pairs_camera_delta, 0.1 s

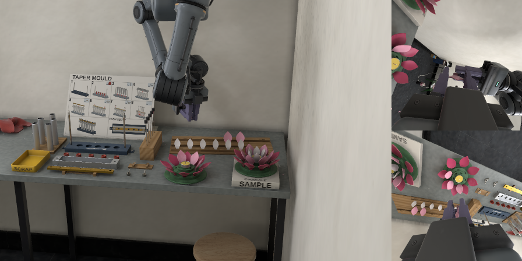R -15 -52 1953, -9 85 52, -91 14 -38, 15. L -19 -70 1998, 44 51 -74, 9 -85 -52, 37. Base. Camera 898, 1 -93 -36

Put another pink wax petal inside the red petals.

R: position x=+3 y=-18 z=-10 rotation rx=-0.1 ry=-0.1 rz=-0.1 | L: position x=+1 y=+0 z=+0 grip=-4 | base forward=+0 left=+0 turn_left=+0.0
